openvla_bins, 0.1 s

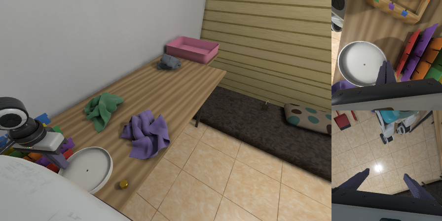R 368 174 164, 0 72 69, -45 -62 64, 128. L -366 193 507, 0 72 69, -100 -7 7, 1. Base. Camera 583, 0 -72 -69

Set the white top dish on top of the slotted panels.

128 128 128 128 128 128 255 128 123 123 128 128 128 0 128 128 128
